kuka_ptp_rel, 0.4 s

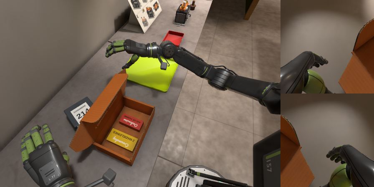R joints 43 40 -19 88 75 -31 -22, 669 -248 221, 71 38 -60, 53 28 80, 81, tips 15 -1 124, 21 95 125, 4 95 126, -13 95 122, -27 93 108. L joints 48 34 -34 94 41 -27 12, 669 132 217, 71 -39 -59, -52 28 -81, 93, tips 15 9 124, 21 -97 127, 4 -102 126, -12 -102 122, -28 -101 104. Torso joints 385. Base. Camera 367 166 645, 26 -55 -79, -91 -41 -2

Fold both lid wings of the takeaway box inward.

R: PTP_REL {A1 0.37, A2 -2.66, A3 -1.33, A4 0.73, A5 -4.79, A6 0.78, A7 2.98}
R: GRIP(84.3)
L: PTP_REL {A1 0.29, A2 -4.78, A3 0.05, A4 -1.96, A5 -4.36, A6 -0.91, A7 0.59}
L: GRIP(86.3)
L: SET_thumb({thumb_x 0.2, thumb_y -4.8, thumb_z 0.1})
L: SET_index({index_x 0.7, index_y -3.9, index_z -0.5})
L: SET_middle({middle_x 0.0, middle_y 4.5, middle_z 0.0})
L: SET_ring({ring_x 0.1, ring_y 4.8, ring_z 0.0})
L: SET_little({little_x 0.1, little_y -4.0, little_z -2.0})
